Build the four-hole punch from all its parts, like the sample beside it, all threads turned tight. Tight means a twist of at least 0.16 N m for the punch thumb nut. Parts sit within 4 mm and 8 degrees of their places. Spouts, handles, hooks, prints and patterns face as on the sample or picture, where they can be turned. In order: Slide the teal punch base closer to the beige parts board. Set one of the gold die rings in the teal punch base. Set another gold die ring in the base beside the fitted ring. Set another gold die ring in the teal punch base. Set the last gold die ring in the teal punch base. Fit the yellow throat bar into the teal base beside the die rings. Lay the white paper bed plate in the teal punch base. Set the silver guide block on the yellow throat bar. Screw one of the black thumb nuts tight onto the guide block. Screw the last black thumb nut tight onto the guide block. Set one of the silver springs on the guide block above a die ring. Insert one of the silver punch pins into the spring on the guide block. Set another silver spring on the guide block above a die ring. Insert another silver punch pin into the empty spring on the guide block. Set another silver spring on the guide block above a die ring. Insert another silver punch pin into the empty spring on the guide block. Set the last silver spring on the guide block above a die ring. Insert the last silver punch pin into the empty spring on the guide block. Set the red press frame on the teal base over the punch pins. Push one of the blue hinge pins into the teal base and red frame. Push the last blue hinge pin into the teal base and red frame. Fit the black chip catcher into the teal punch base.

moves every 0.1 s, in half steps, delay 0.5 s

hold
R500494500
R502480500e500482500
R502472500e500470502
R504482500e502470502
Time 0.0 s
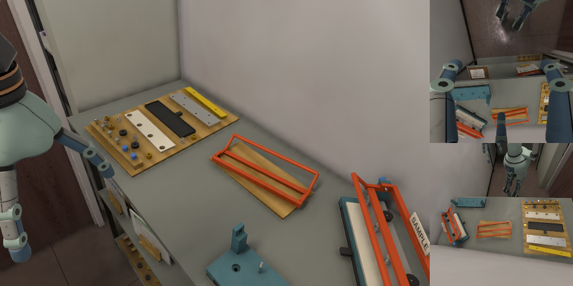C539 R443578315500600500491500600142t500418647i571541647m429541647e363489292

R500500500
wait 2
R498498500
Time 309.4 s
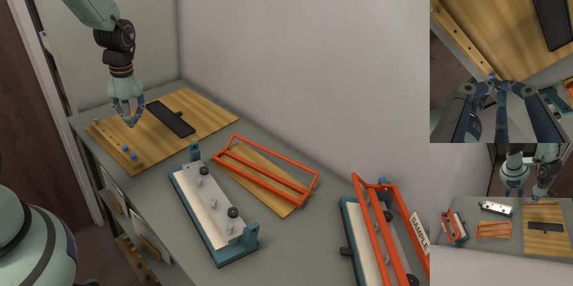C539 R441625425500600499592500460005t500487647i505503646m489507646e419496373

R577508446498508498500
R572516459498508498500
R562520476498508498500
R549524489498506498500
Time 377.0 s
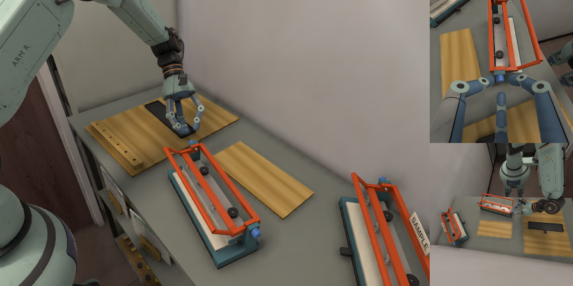C539 R481624417525575439406533502029t500477646i520511646m481511647e434523397

R502492496536500516500
R502494496536500514500
R502494496533500513500
R502494498525500512500
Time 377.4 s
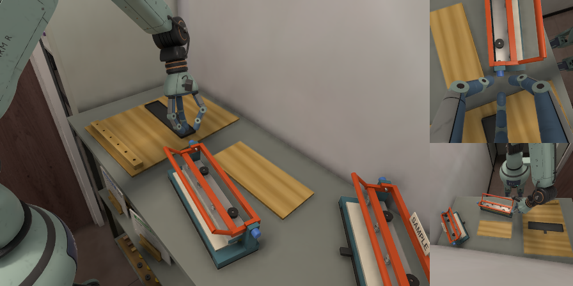C539 R481623417516591461403521509029t500477646i520511646m481511647e434511386

R502496498519500508500
R500498500513500505500
R500500500506500503500
R500500500
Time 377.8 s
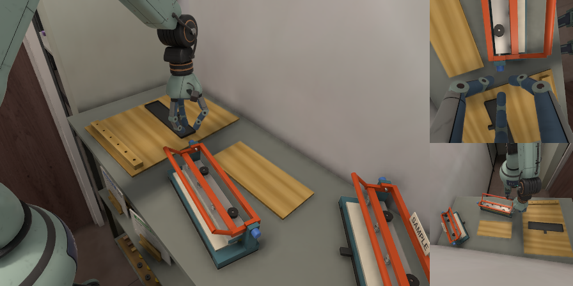C539 R481622417506599487401507513029t500477646i520511646m481511647e434504375

hold
hold
hold
B500501500
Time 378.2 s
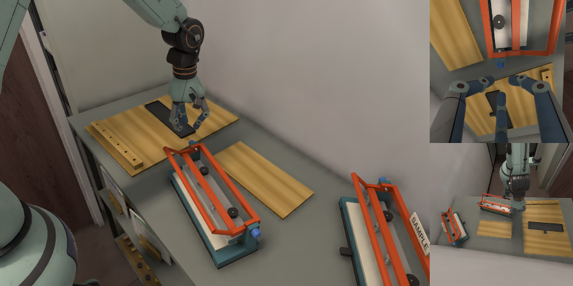C539 R481621417501600500401501514029t500477646i520511646m481511647e435501370

B500505500
B500510500
B500515500
B500520500
B500525500
B500528500
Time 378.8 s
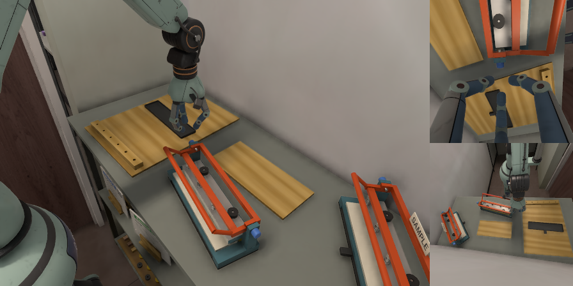C539 R481621417500600500401500514029t500477646i520511646m481511647e435501370

B500531500
B500534500
B500535500
B500536500
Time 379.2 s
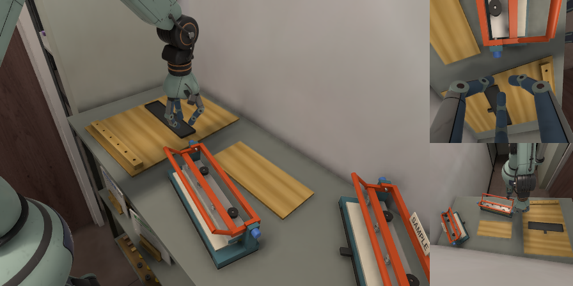C539 R477621423500600500401500514029t500477646i520511646m481511647e431501375

R500500498 B500536500
B500535500
B500534500
B500532500
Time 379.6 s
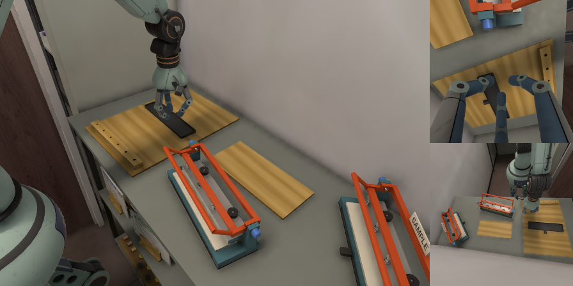C539 R468621434500600500401500514029t500477646i520511646m481511647e422501385

B500529500
B500525500
B500521500
B500517500
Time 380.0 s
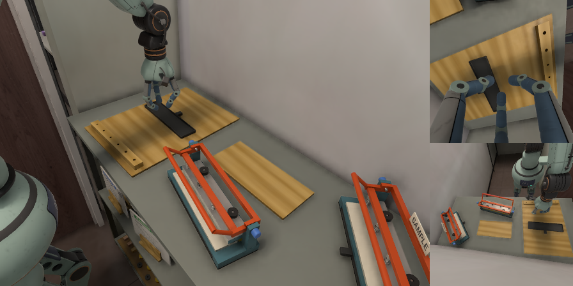C539 R458621446500600500401500514029t500477646i520511646m481511647e412501397

B500512500
B500506500
hold
hold
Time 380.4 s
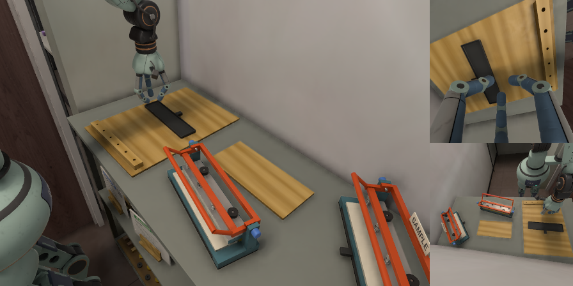C539 R450621455500600500401500514029t500477646i520511646m481511647e404501407

hold
hold
hold
hold
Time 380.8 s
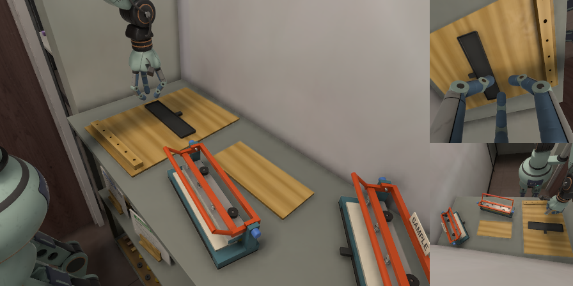C539 R447621459500600500401500514029t500477646i520511646m481511647e401501412

hold
R502502502500498500500t500502499i498499499m503498499
R502504504502496498500t500506498i492496497m508495497
R507510507502492496500t500502499i497498499m504498499
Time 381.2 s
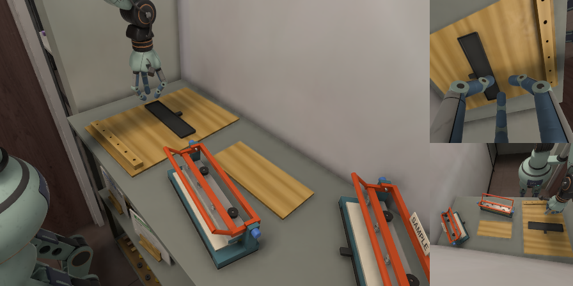C539 R447621459500600500401500514029t500477646i520511646m481511647e401501411

R513516511504484496500t500506498i492496497m508496496
R520524520505476493500t500498502i503502502m496503502
R524530524507470489500
R527534527509468487500t500496502m494503503
R529536529509466485500
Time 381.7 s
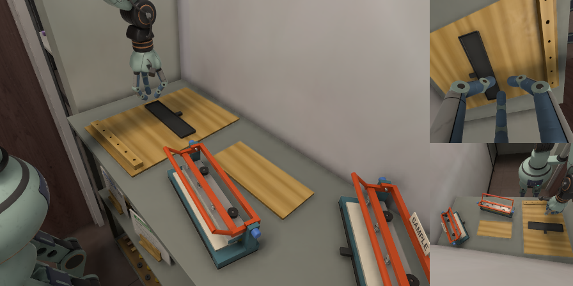C539 R448621459501600500401501512021t500480645i517509645m485509645e401501412

R529536527506466483500
R529536527504464483500
R527536529504466483500
R527536529504466483500
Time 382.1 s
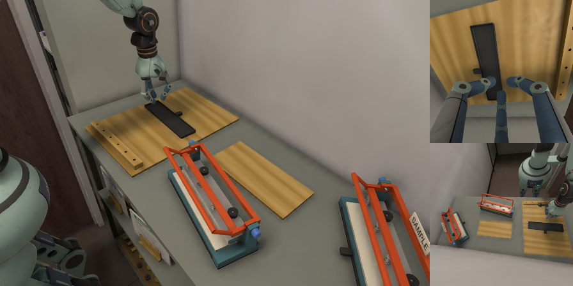C539 R453627464507600505401507492024t500480647i517510646m483510646e404504414

R527534527504468483500
R527534525502470484500
R522526520503474486500
R516520515503480488500
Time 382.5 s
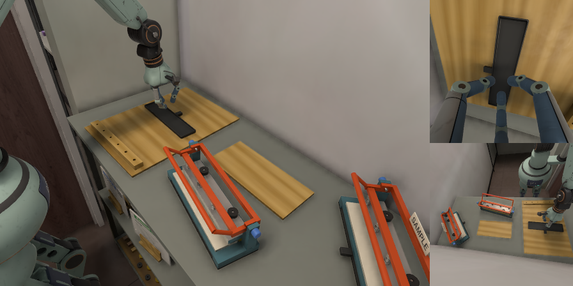C539 R459635470516598512407519467026t500478647i518511647m482510647e407509419

R509512509501490492500
R505506506500496496500
hold
hold
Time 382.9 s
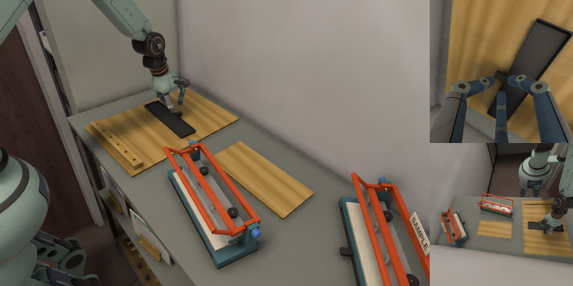C539 R465643476523595519421530447026t500478647i518511647m482510647e411515423

hold
hold
hold
R500502500
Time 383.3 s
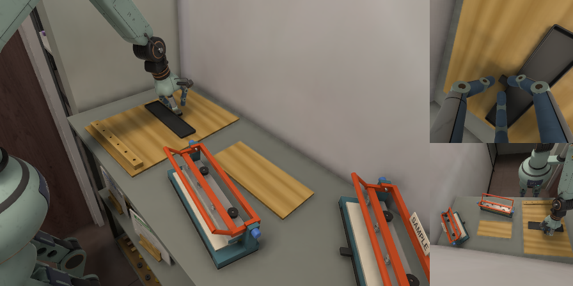C539 R467645478526594521427534441026t500478647i518511647m482510647e413518425

R502506502
R504514504
R504518504
R504518504
R504518504
R504512504
R502508502
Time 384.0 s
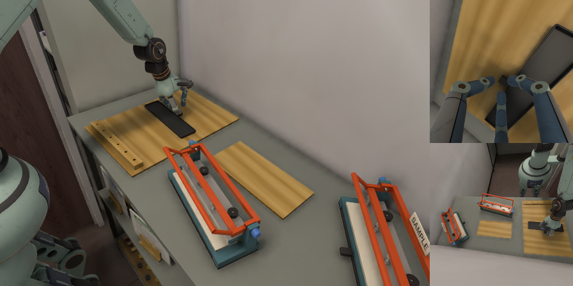C539 R468646478526594521426534441026t500478647i518511647m482510647e413518425

hold
hold
Rt500507500i495498500m505498500
Rt500511500i491495500
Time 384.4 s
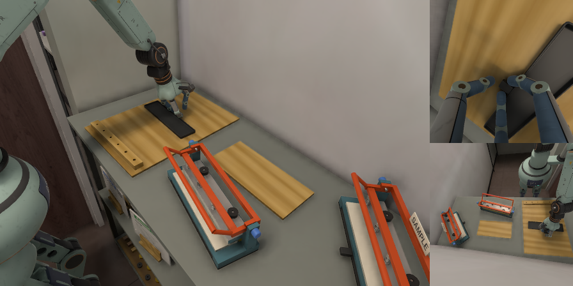C539 R469650479526594521426534441026t500478647i518510647m482510647e415521427

Rt500506500i494497500m505498500
Rt500505500i500501500m501500500
Rt500502498i496498497m506498497
Rt500506496i490495494m511495494
Rt500509494i484492491m516492491
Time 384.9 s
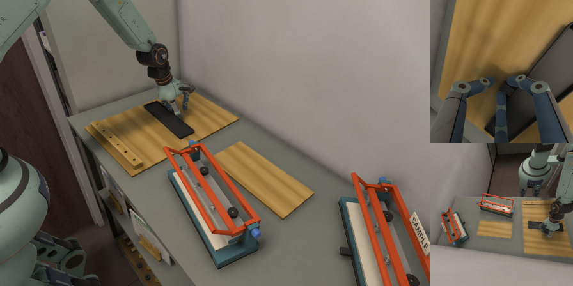C539 R469650479526594521426534441025t500480647i518510647m482510647e415522427

hold
hold
hold
R500494500
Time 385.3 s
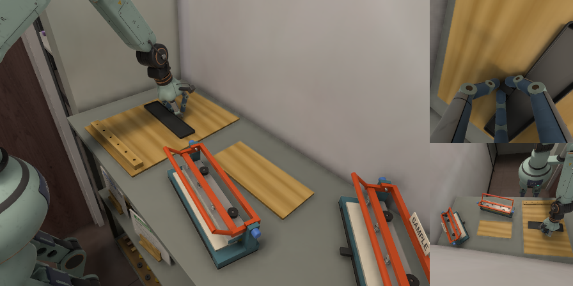C539 R469651479526594521426534441014t500489646i515507647m485508647e415522427

R500488500m515495492
R500478500t500505498
R500470500i484495492
R500472500
R500484500t500504498
